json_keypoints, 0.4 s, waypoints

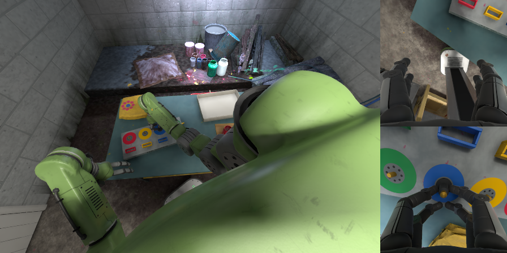R 562 -126 51, 1 0 -100, 3 100 0, 20, tips 19 -17 145, 18 18 145, -18 10 143, -18 -10 143. L 345 179 214, 0 0 -100, 0 -100 0, 126, tips 18 74 147, 18 -74 147, -18 -74 147, -18 74 147. Base. Head -37 60. Camera 85 -40 804, 39 -30 -87, -60 -80 0
{"right": {"points": [560.4, -125.9, 170.6, 561.1, -146.0, 50.6, 562.3, -106.5, 50.5], "thumb": [18.5, -17.4, 145.1], "index": [18.4, 18.2, 145.1], "middle": [-18.4, 9.8, 142.7], "ring": [-18.4, -9.7, 142.8]}, "left": {"points": [344.8, 179.2, 333.9, 344.6, 106.1, 214.0, 344.6, 252.2, 213.9], "thumb": [18.4, 74.0, 146.6], "index": [18.4, -74.1, 146.5], "middle": [-18.4, -74.1, 146.5], "ring": [-18.4, 74.1, 146.5]}, "base": [0.0, 0.0, 0.000], "head": [-0.646, 1.056]}

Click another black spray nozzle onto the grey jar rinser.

{"right": {"points": [560.7, -125.9, 187.6, 560.4, -158.9, 67.7, 562.5, -93.6, 67.4], "thumb": [18.5, -30.4, 146.1], "index": [18.4, 31.2, 146.1], "middle": [-18.4, 29.8, 146.7], "ring": [-18.4, -29.7, 146.7]}, "left": {"points": [345.0, 179.1, 333.6, 344.9, 106.0, 213.6, 344.9, 252.1, 213.6]}}
